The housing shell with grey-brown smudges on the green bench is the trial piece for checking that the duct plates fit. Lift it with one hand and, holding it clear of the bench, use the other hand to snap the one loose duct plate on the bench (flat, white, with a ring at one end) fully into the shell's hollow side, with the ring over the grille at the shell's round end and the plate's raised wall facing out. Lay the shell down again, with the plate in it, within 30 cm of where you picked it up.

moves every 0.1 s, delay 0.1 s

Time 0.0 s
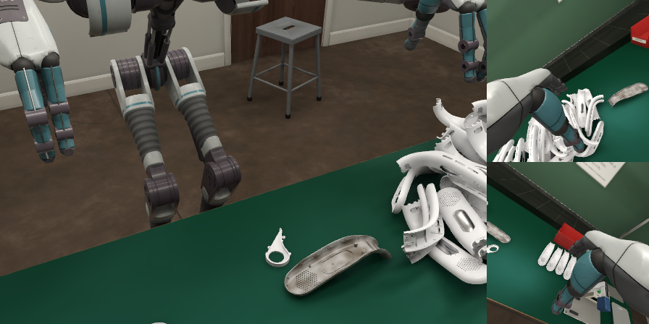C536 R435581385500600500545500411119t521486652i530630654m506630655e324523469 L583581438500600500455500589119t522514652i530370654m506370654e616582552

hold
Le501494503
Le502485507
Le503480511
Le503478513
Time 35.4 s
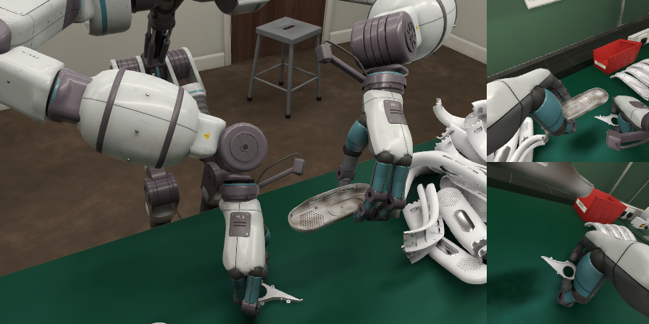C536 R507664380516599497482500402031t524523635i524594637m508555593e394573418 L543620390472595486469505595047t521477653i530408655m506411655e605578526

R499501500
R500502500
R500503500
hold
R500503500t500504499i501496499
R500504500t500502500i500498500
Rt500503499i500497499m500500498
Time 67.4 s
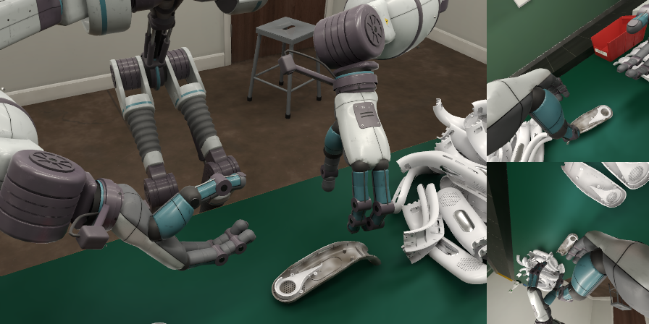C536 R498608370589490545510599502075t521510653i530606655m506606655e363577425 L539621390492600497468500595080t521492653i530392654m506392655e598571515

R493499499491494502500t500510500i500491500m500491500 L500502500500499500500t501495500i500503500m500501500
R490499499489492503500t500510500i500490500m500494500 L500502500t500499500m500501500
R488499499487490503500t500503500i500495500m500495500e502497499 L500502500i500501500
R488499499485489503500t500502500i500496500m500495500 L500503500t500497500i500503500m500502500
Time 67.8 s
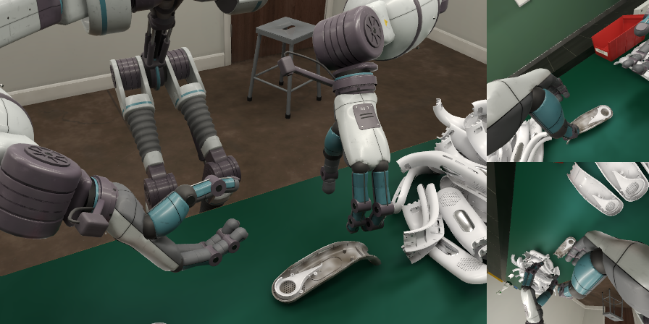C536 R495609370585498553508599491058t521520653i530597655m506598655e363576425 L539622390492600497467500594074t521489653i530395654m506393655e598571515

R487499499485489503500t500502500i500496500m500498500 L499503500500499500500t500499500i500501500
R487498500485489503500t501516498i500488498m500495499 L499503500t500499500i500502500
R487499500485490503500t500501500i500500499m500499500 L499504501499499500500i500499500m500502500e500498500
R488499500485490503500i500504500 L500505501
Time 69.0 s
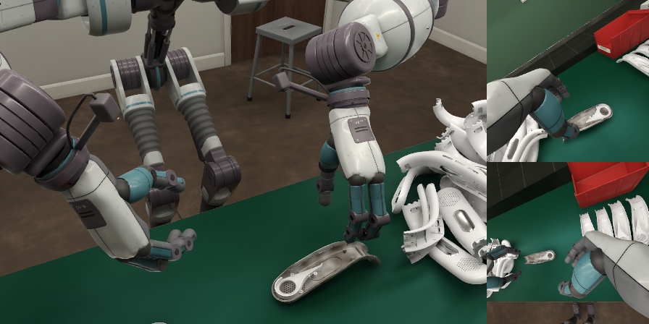C536 R477610370551549571514576437050t521522653i530593655m506593655e359566427 L538628390492600496463501593071t521488653i530396654m506396655e598574514

R488500502486489503500 L500508500500498500500i500501500
R489501502486489503500 L499508500500498500500
R490501501485490503500e489499505 L499508500499498500500
R490502502485490503500e488500506 L499508501
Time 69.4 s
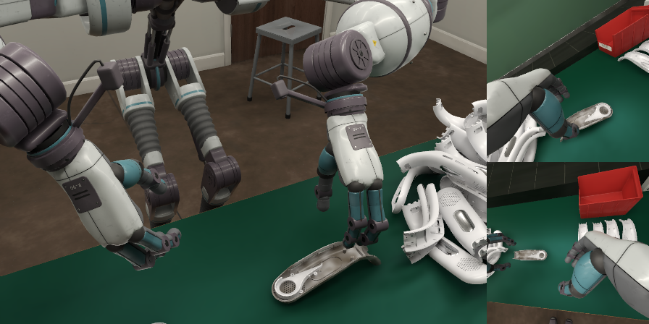C536 R472610371538566565522562425050t521522653i530593655m506593655e355564429 L538631390492600495461501592071t521488653i530396654m506396655e597576514

R490502503485489503500e488500506 L500507501500499500500
R491502503486489503500 L500507500500499500500
R490501502486489503500 L500506500
R490502502485489503500 L499506500500499500500
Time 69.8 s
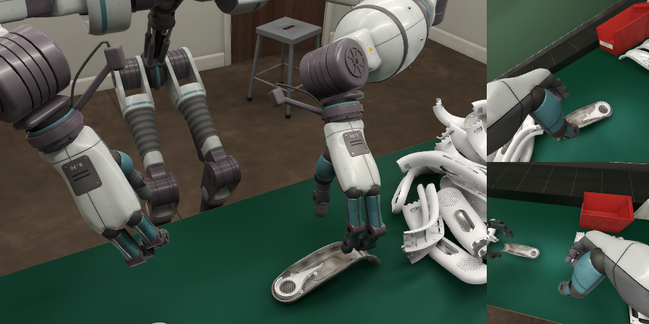C536 R466612371523582552534543416050t521522653i530593655m506593655e350564432 L538635390492600494459502591071t521488653i530397654m506396655e597577514

R490501503485489503500 L499505500500498500500
R489502504486490504500 L499505500
R490503504486490503500 L499504500499499500500
R490503503485489503500 L500504500
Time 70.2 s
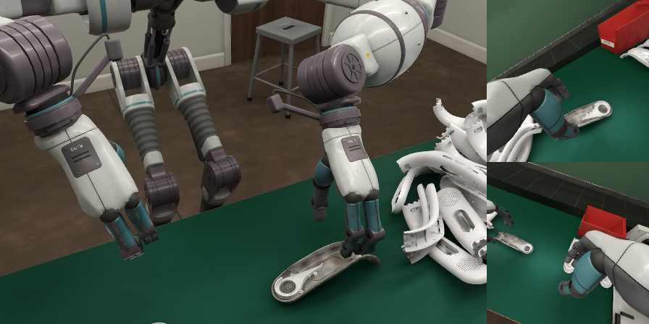C536 R461613372512593535546526415050t521522653i530593655m506593655e344563435 L537637390492600494457502590071t521488653i530397654m506396655e597579513

R489503503485489503500 L500503500
R489503503486489503500 L500503500
R490503504487490503500 L499502500500499500500
R491503503488491503500 L500502500
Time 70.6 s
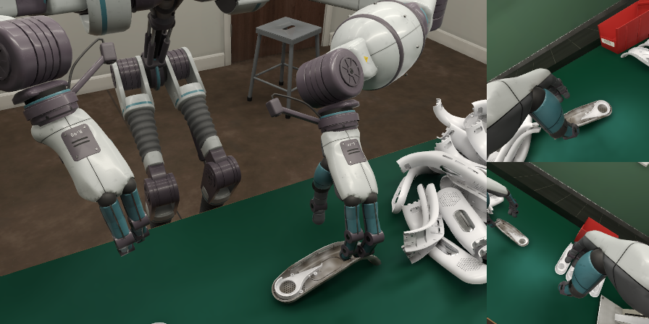C536 R457614372504599515558510419050t521522653i530593655m506593655e337564440 L537638390492599493457503590071t521488653i530397654m506396655e597580513

R493503502491493502500e489508507 L500501500
R495502501494496501500 L500501500
R498501501497498501500
hold
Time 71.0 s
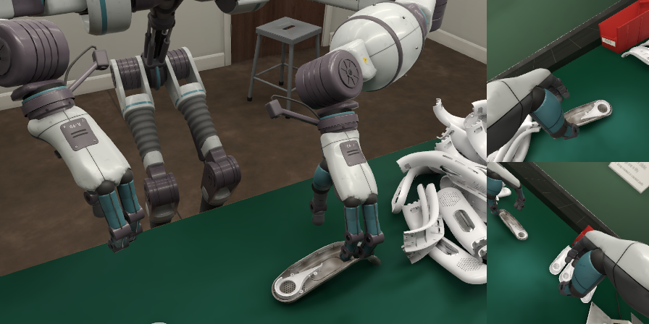C536 R453616372500600501566500425050t521522653i530593655m506593655e333567443 L537639390492599493456503590071t521488653i530397654m506396655e597580513

R500500500
hold
hold
L499506500t500497500i500504500m500504500
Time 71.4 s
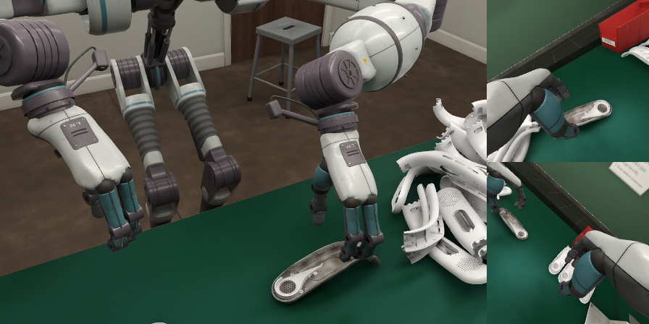C536 R453616372499600500567500426050t521522653i530593655m506593655e332566443 L537639390492599493456503590071t521488653i530397654m506396655e597580513

L499512500t500498500i500502500m500501500e499502498
L498520499t500496500i500502500m500501500
L498523498t500498500i500501500m500502500
L498525498t500498500i500502500m500502500
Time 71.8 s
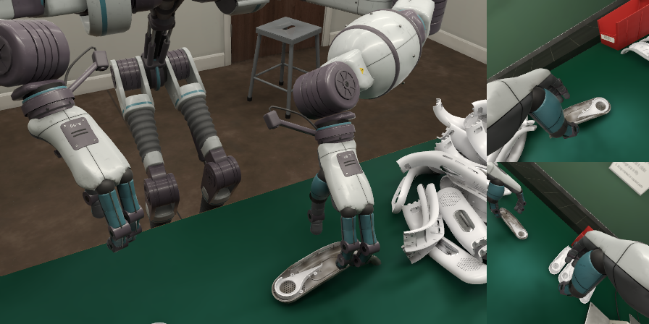C536 R453616372499600500567500426050t521522653i530593655m506593655e332567443 L536645390492599493456502590066t521485653i530399654m506398655e597582513

L498523499t500498500i500503500m500502500
L499516499t500499500i500501500e498506498
L499510499i500499500
L500504500i500499500
